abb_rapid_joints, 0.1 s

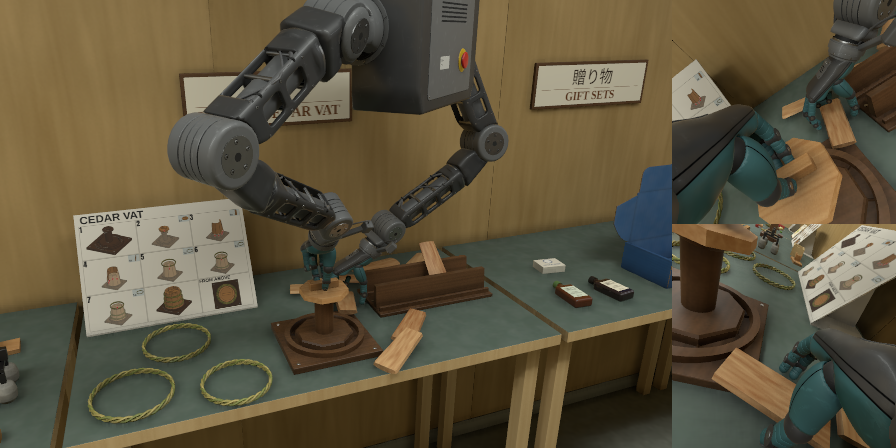R joints -25 24 -48 93 -20 -21 35, 170 -24 25, -4 15 -99, 82 57 5, 69, tips 15 5 124, 24 89 125, 6 89 125, -10 40 66. L joints 14 64 -100 128 -36 -46 79, 134 146 155, -1 -2 -100, -78 62 0, 11, tips 14 -33 124, 23 -58 125, 6 -58 125, -10 -43 56. Torso joints 746. Base. Camera -464 1096 692, 48 -81 -33, -86 -51 -1
T_ROB_R: MoveAbsJ [-24.5,23.7,-47.5,93.5,-20.2,-20.7,35.1], vmax, fine, tool0;
T_ROB_R: g_MoveTo 69.0;
T_ROB_R: Set_thumb [14.9,4.9,124.5];
T_ROB_R: Set_index [23.7,89.0,125.4];
T_ROB_R: Set_middle [6.0,88.8,125.4];
T_ROB_R: Set_ring [-9.9,40.3,66.4];
T_ROB_L: MoveAbsJ [13.6,64.3,-100.3,128.3,-36.4,-46.2,78.9], vmax, fine, tool0;
T_ROB_L: g_MoveTo 10.5;
T_ROB_L: Set_thumb [13.8,-32.5,123.7];
T_ROB_L: Set_index [23.3,-57.9,125.2];
T_ROB_L: Set_middle [5.8,-58.2,124.7];
T_ROB_L: Set_ring [-10.1,-43.4,55.9];
Set_torso [745.7];
Set_base [0.0,0.0,0.0];

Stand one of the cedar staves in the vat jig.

T_ROB_R: MoveAbsJ [-24.4,23.3,-47.4,92.5,-20.4,-20.0,35.1], vmax, fine, tool0;
T_ROB_R: g_MoveTo 69.2;
T_ROB_R: Set_thumb [15.0,5.5,124.5];
T_ROB_R: Set_index [23.7,89.1,125.4];
T_ROB_R: Set_middle [6.0,89.0,125.4];
T_ROB_R: Set_ring [-9.9,40.3,66.5];
T_ROB_L: g_MoveTo 0.0;
T_ROB_L: Set_thumb [15.2,-53.7,115.9];
T_ROB_L: Set_index [21.3,-48.4,120.9];
T_ROB_L: Set_middle [5.4,-47.3,119.6];
Set_base [-0.1,0.0,0.0];
